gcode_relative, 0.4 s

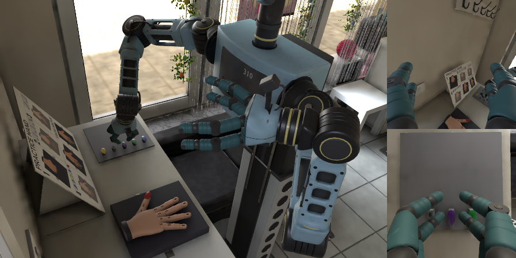R 359 -327 952, -2 -41 -91, -100 6 0, 22, tips 19 -19 132, 19 19 131, -19 19 132, -19 -19 131. L 411 230 1452, 61 -79 -10, -78 -62 11, 112, tips 19 66 131, 19 -66 131, -19 -66 131, -19 66 131. Base. Camera 695 618 1804, -44 -63 -63, -85 53 6

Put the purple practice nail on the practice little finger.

T1 G91 G1 X-0.8 Y-0.2 Z-7.9 A0.0 B0.0 C0.0 S22.5
